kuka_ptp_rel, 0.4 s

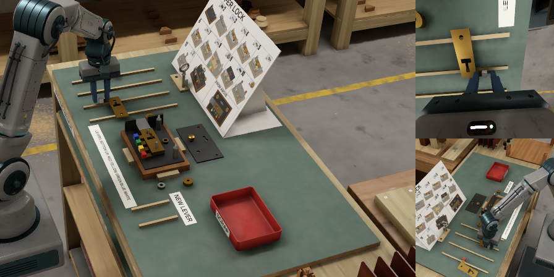R joints -27 22 18 106 -9 53 -39, 416 310 922, 0 0 -100, -100 5 0, 26. Torso joints 437. Base. Camera -87 -1337 2104, 37 70 -61, 90 -43 6

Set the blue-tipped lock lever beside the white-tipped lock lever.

PTP_REL {A1 0.71, A2 -2.04, A3 0.39, A4 -1.14, A5 0.90, A6 3.06, A7 -1.01}
